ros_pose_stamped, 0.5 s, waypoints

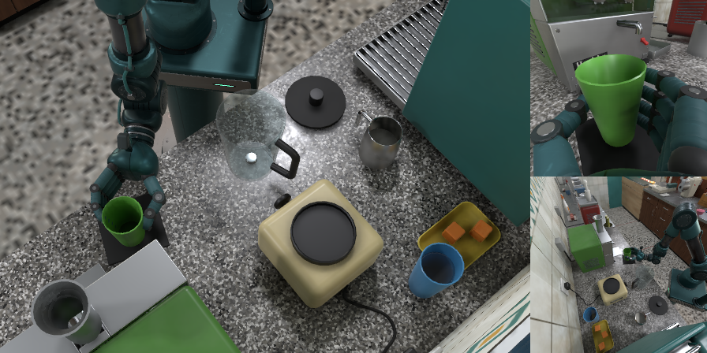R 589 12 75, 99 2 -13, 2 -100 0, 55, tips 0 -42 144, 35 32 147, 12 31 147, -12 31 146, -35 30 146. Camera 965 300 1134, -42 -4 -91, -12 99 2
pose: {position: {x: 0.5887, y: 0.0118, z: 0.0748}, orientation: {x: -0.750, y: -0.008, z: -0.661, w: 0.005}}
gripper: {position: 0.0551}
thumb: {thumb_x: 0.0000, thumb_y: -0.0422, thumb_z: 0.1443}
index: {index_x: 0.0345, index_y: 0.0323, index_z: 0.1471}
middle: {middle_x: 0.0115, middle_y: 0.0314, middle_z: 0.1468}
ring: {ring_x: -0.0115, ring_y: 0.0308, ring_z: 0.1464}
little: {little_x: -0.0345, little_y: 0.0300, little_z: 0.1464}

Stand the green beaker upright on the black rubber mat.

pose: {position: {x: 0.5887, y: 0.0117, z: 0.0718}, orientation: {x: -0.751, y: -0.008, z: -0.661, w: 0.005}}
gripper: {position: 0.0403}
thumb: {thumb_x: 0.0000, thumb_y: -0.0312, thumb_z: 0.1429}
index: {index_x: 0.0345, index_y: 0.0269, index_z: 0.1457}
middle: {middle_x: 0.0115, middle_y: 0.0250, middle_z: 0.1458}
ring: {ring_x: -0.0115, ring_y: 0.0265, ring_z: 0.1455}
little: {little_x: -0.0345, little_y: 0.0268, little_z: 0.1461}
